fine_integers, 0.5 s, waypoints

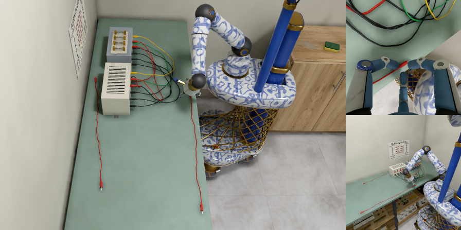R 334 199 60, 13 -53 -83, -73 -62 28, 22, tips 0 -19 133, 17 9 133, -16 10 133. Base. Camera 438 1528 1397, -2 -65 -76, -100 -6 7
33356,19925,6034,24323,-10095,4722,2216,0,-1939,13274,1652,939,13286,-1615,971,13250,0,0,0

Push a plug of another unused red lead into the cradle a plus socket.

30734,20799,5334,23615,-11890,3993,2223,0,-1935,13273,1640,945,13254,-1660,949,13227,10,-2,-1
